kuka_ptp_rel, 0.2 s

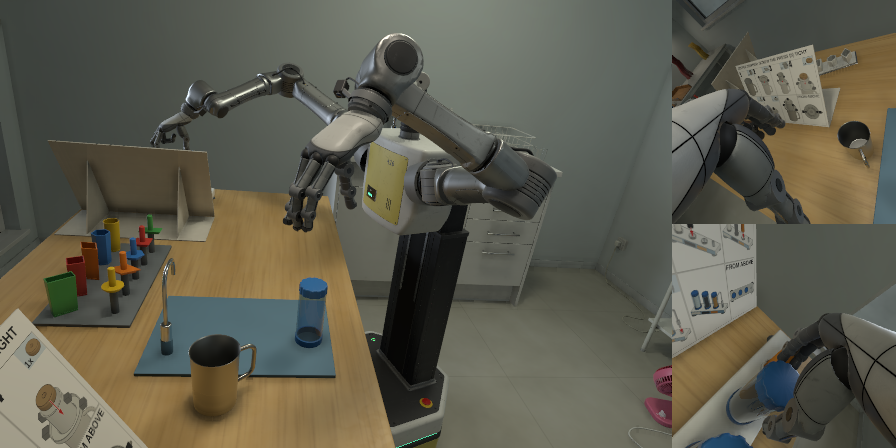R joints 115 85 -121 100 86 -44 48, 695 -481 170, -1 0 -100, 99 -13 -1, 66, tips 12 9 134, 26 92 136, 7 92 135, -11 43 71. L joints 85 93 -52 92 81 -91 43, 609 570 366, 0 0 -100, -91 -42 0, 104, tips 9 10 133, 25 -112 135, 6 -113 135, -11 -113 131. Torso joints 624. Base. Camera 882 1124 601, -44 -81 -39, -90 43 10

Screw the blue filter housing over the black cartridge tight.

R: PTP_REL {A1 -5.75, A2 0.55, A3 9.06, A4 -6.35, A5 18.58, A6 0.24, A7 -33.57}
R: GRIP(66.2)
L: PTP_REL {A1 0.08, A2 -0.07, A3 0.00, A4 -0.02, A5 -0.04, A6 -0.10, A7 0.02}
